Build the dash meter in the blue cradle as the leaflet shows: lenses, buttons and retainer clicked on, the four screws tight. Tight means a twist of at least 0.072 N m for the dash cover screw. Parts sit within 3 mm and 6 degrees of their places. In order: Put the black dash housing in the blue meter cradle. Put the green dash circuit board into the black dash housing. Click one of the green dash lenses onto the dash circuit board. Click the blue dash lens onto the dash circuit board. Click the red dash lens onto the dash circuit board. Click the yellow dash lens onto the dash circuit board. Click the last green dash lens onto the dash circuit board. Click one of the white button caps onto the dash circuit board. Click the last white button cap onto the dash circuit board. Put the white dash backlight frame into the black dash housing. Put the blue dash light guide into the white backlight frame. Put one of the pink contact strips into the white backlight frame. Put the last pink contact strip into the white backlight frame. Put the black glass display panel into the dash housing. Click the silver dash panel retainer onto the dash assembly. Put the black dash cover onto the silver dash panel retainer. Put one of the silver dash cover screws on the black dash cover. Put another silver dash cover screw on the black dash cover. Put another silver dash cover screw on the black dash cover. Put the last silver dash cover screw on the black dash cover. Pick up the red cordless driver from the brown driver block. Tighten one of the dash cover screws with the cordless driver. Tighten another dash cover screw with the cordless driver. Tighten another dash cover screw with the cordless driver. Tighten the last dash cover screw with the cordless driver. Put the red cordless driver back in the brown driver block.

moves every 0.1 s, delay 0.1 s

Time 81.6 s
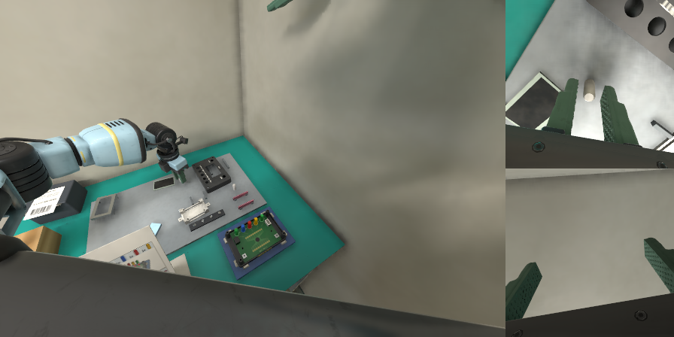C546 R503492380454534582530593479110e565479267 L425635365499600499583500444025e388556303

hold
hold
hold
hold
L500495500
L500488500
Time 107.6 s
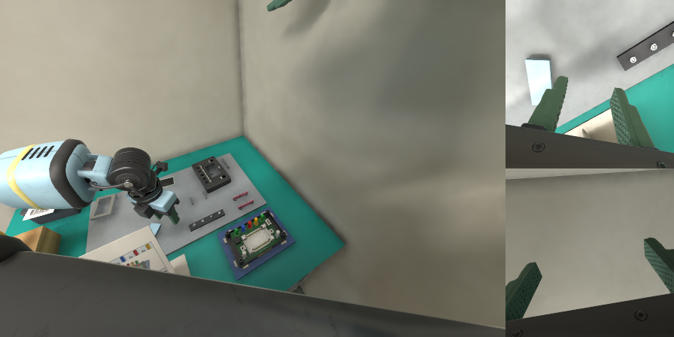C546 R503492380454534582530593479110e565479267 L429620312500600500597500476047e363549276

L461507489499489501500
L473513493500492500500
L485515497
L494514499500499501500
L499508500
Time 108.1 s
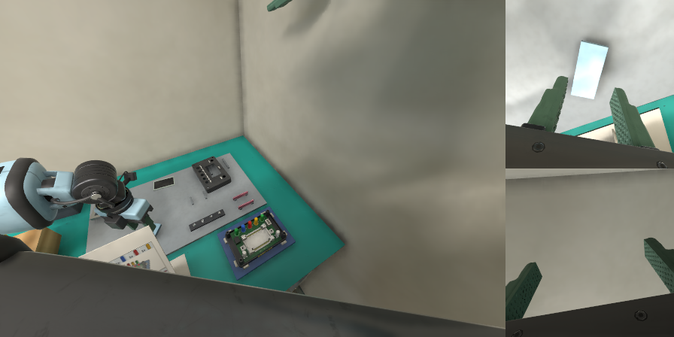C546 R503492380454534582530593479110e565479267 L416626308500600499599500488047e357550264

hold
hold
L500504500
L500509500
L500515500
L500518500e502502505
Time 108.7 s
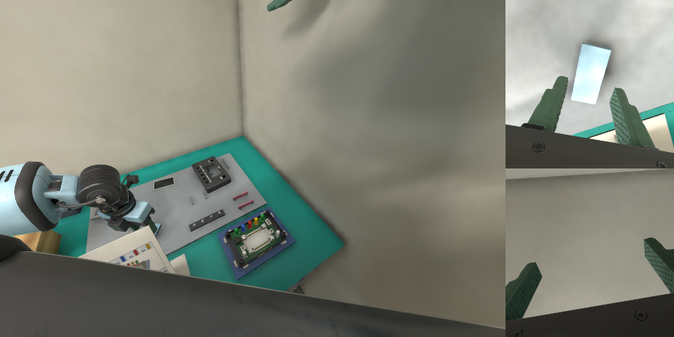C546 R503492380454534582530593479110e565479267 L416629308499600499599501488047e358551265

L500517500e502500506
L500514501
L500510500
L500507500
hold
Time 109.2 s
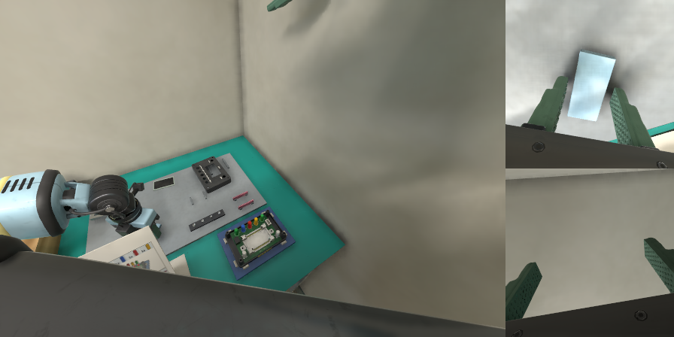C546 R503492380454534582530593479110e565479267 L416637308499600499599501488047e359552267

L500501500
hold
L500500500500499499460
L500500500500499500460
L499500500500500500462
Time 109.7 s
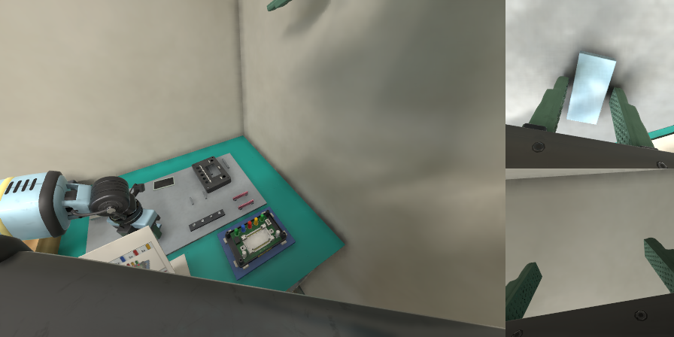C546 R503492380454534582530593479110e565479267 L416637308500600499599500489033e359552267

L500500500
hold
hold
L500494500
L500488500
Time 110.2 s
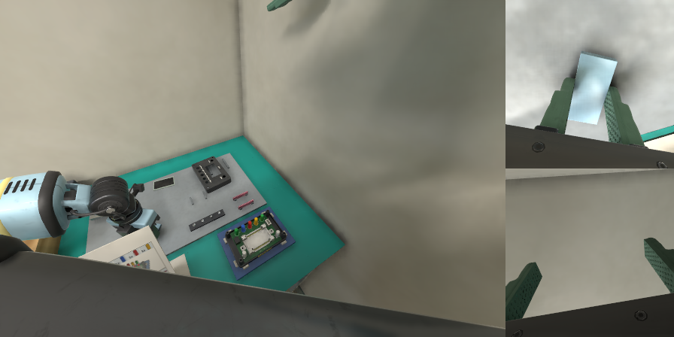C546 R503492380454534582530593479110e565479267 L416636308500600499599500489033e359552267

L500482500
L500478499
L501476500
L503477501
L507478502500502500500
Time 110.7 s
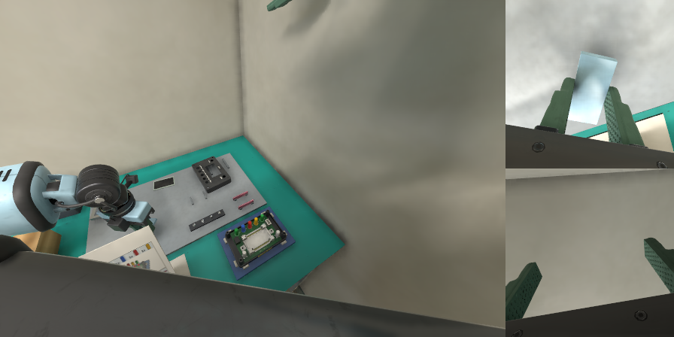C546 R503492380454534582530593479110e565479267 L417625309500600500599500489033e357549264

L514481503500504500500
L527488506499508500500
L539494510499512500500e520496541
L547498512500515500500e527496548
L551499512501516500500e532497549
